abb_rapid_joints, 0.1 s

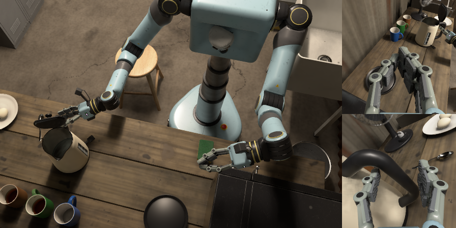R joints 9 32 95 -40 -63 -78, 535 -613 945, 54 -82 -18, -77 -39 -50, 62. L joints 65 -5 73 55 -89 142, 673 4 1225, 35 -87 -36, -92 -39 3, 0. Torso joints 435. Camera 952 -24 2104, -43 -11 -90, -24 97 0
T_ROB_R: MoveAbsJ [9.2,31.9,95.0,-39.6,-63.1,-77.7], vmax, fine, tool0;
T_ROB_R: g_MoveTo 62.4;
T_ROB_L: MoveAbsJ [64.6,-4.7,72.9,55.5,-89.1,141.7], vmax, fine, tool0;
T_ROB_L: g_MoveTo 0.0;
Set_torso [434.8];

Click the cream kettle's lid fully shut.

T_ROB_R: MoveAbsJ [9.4,32.1,94.5,-39.3,-62.7,-77.7], vmax, fine, tool0;
